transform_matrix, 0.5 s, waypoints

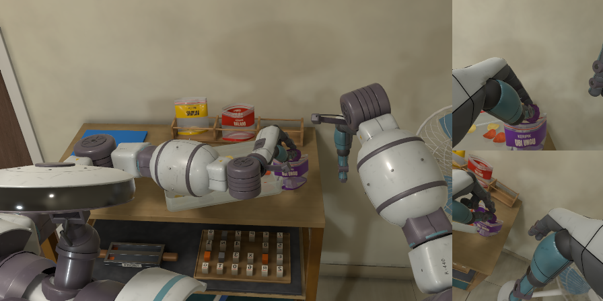R 741 -372 227, 0 0 -100, 98 20 0, 119, tips 21 -14 152, 30 130 154, 6 130 155. L 800 -221 181, 68 -38 -62, -73 -42 -54, 0, tips 21 -49 153, 25 -67 155, 9 -55 82. Camera -256 -485 947, 75 33 -58, 38 -93 -4
right matrix: -0.201 0.980 0.001 0.741 0.980 0.201 -0.004 -0.372 -0.004 0.000 -1.000 0.227; gripper: 0.119; thumb: 0.021 -0.014 0.152; index: 0.030 0.130 0.154; middle: 0.006 0.130 0.155
left matrix: 0.057 -0.727 0.684 0.800 -0.824 -0.421 -0.379 -0.221 0.563 -0.542 -0.624 0.181; gripper: 0.000; thumb: 0.021 -0.049 0.153; index: 0.025 -0.067 0.155; middle: 0.009 -0.055 0.082

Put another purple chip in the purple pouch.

right matrix: -0.201 0.980 0.001 0.741 0.980 0.201 -0.004 -0.373 -0.004 0.000 -1.000 0.227
left matrix: 0.056 -0.728 0.683 0.800 -0.825 -0.420 -0.379 -0.221 0.563 -0.542 -0.624 0.173; thumb: 0.021 -0.052 0.152; index: 0.025 -0.064 0.154
